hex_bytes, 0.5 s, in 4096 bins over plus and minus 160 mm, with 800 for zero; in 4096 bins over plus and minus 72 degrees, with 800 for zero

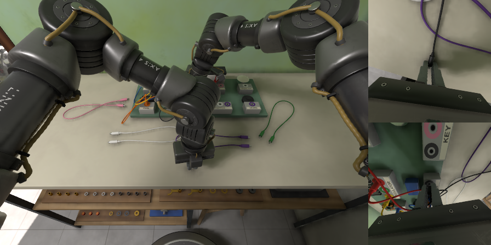R 10 464 506, -33 94 -9, 26 0 -96, 11. L 26 522 254, 0 100 0, 99 0 17, 11. Base. Camera 535, 0 77 64, 100 0 0

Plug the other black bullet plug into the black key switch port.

7BB809746800800800FFF800800800800800800FFF800800800
